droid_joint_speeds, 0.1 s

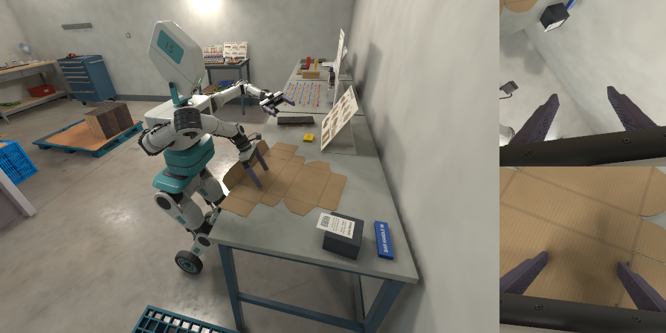R joints 122 14 -123 114 -100 56 97, 476 -38 19, 45 4 -89, 9 -100 0, 128. L joints 104 74 -99 120 24 7 50, 532 127 308, 61 -79 8, 72 59 37, 90. Torso joints 278. Base. Camera 783 -888 699, -33 76 -57, 93 36 -6

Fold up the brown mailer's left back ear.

[0.03, 0.01, 0.02, 0.00, 0.05, 0.01, -0.04, 0.00, 0.37, 0.12, -0.63, -0.12, -0.54, 0.59, -0.84, 0.30, -0.016, 0.000, 0.000, 0.00]
